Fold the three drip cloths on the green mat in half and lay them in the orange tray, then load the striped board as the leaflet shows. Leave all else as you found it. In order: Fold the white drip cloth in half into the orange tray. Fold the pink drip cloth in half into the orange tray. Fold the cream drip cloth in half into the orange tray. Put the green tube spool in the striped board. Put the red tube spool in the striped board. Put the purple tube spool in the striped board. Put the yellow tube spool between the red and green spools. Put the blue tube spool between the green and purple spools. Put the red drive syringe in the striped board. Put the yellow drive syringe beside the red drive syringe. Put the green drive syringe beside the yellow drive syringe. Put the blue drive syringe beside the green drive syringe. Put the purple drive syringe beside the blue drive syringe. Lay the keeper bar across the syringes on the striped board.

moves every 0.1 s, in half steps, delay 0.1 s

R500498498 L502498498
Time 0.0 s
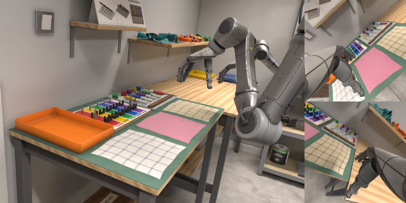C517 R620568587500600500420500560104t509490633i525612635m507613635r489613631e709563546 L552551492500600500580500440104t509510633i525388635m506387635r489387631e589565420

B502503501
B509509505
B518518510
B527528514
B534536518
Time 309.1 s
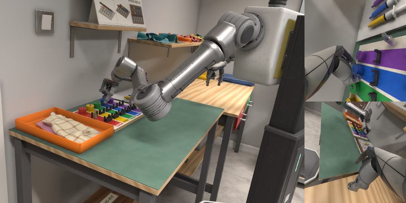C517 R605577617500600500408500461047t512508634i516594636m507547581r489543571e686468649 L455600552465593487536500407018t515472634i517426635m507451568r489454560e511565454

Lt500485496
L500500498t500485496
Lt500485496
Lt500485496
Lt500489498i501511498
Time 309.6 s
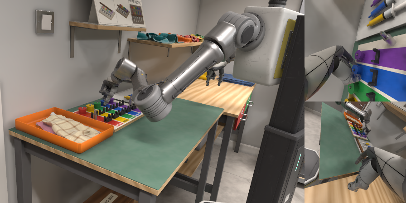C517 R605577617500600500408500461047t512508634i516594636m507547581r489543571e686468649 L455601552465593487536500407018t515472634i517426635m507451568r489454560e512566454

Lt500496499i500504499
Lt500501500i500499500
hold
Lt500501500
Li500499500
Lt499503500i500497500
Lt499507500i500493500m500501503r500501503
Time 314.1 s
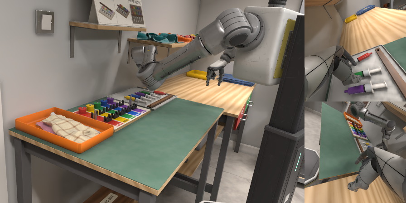C517 R605577617500600500408500461047t512508634i516594636m507547581r489543571e686467649 L511593626517598494472499404021t514475634i517423635m507453580r489457571e510555520

L531514552
L525516545
L517524530
L508530515
L504532504
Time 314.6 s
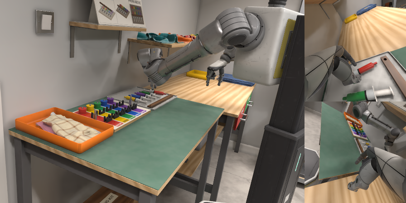C517 R605577617500600500408500461047t512508634i516594636m507547581r489543571e686467649 L518598639516598494472499404021t514475634i517423635m507453580r489457571e517552532

L500528498
L500516496
L500506496
hold
hold
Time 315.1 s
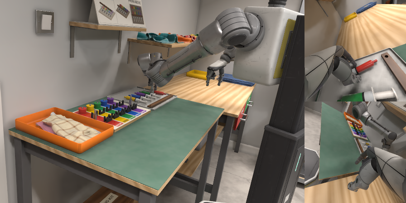C517 R605577617500600500408500461047t512508634i516594636m507547581r489543571e686467649 L519604640516599495472499404021t514475634i517423635m507453580r489457571e519554533

hold
hold
hold
L498496496
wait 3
Lt501497500i500503500
Lt501496500i500504500
Li500504500
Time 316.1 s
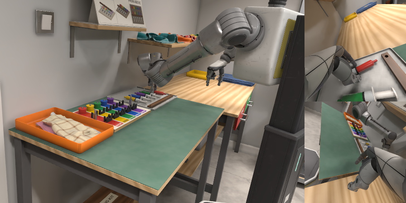C517 R605577617500600500408500461047t512508634i516594636m507547581r489543571e686467649 L518604640516599495472500404019t515473634i517425635m507453580r489457571e519554533

Lt501497500i500504500
Lt501497500i500504500
Li500505500
Lt501497500i500505500
Lt501497500i500505500
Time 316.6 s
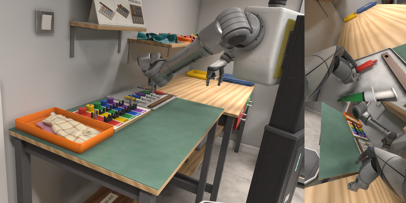C517 R605577617500600500408500461047t512508634i516594636m507547581r489543571e686467649 L518604640516599495472500404011t515469634i517431636m507453580r489457571e519554533

Li500503500
Lt500497499i500505498
Lt501489497i502513496m500500497r500499497
Lt501481494i503520493r500500497
Lt502479493m500500496r500500497
Lt502478493i503519493m500500497r500500497
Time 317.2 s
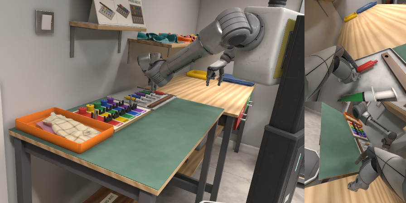C517 R605577617500600500408500461047t512508634i516594636m507547581r489543571e686467649 L518604640516599495472500404008t516468634i517435635m507453578r489456569e519554533

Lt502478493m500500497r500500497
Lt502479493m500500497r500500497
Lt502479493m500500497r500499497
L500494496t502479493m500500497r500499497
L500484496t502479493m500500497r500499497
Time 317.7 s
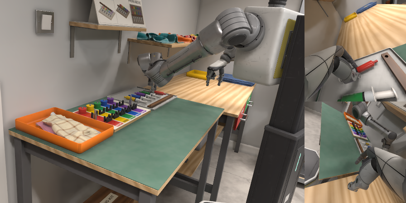C517 R605577617500600500408500461047t512508634i516594636m507547581r489543571e686467649 L518604640516599495472500404007t516467634i517435635m507453573r489456564e519554533

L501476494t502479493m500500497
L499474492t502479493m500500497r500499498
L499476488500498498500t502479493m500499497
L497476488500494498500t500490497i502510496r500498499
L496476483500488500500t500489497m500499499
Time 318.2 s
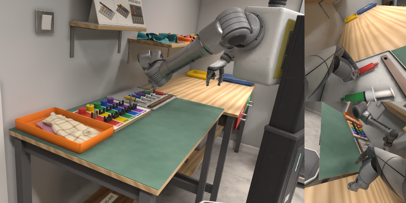C517 R605577617500600500408500461047t512508634i516594636m507547581r489543571e686467649 L518599639516599495473500404000t518456631i518445632m507452569r489454561e517554531

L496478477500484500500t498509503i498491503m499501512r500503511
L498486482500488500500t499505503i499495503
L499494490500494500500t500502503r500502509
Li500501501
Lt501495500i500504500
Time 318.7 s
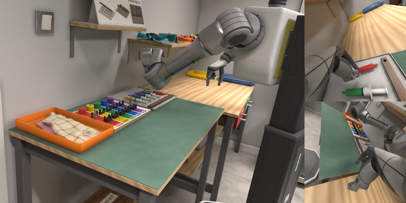C517 R605577617500600500408500461047t512508634i516594636m507547581r489543571e686467649 L518595635517599497482500402000t517461634i518439635m506453579r489457571e516556527

L500498498t501494499i500504500
L500498498500502500500t500502500i500497500
L502500502500506500500t499507500i499493500
L503500506500510500500t498511500i498489500
L503500508502514500500t498511500i499488500
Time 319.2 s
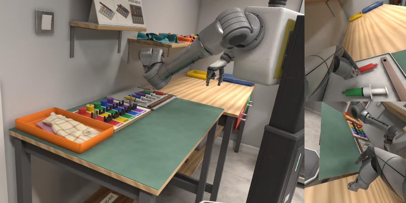C517 R605577617500600500408500461047t512508634i516594636m507547581r489543571e686467649 L518595636517599496480500402000t517460635i518439635m506453580r489456571e516556527

L501502508502514500500t498511500i499488500
L501506506500512500500t499509500i500491500
L502506504500508500500
L502508502500506500500
L502510500
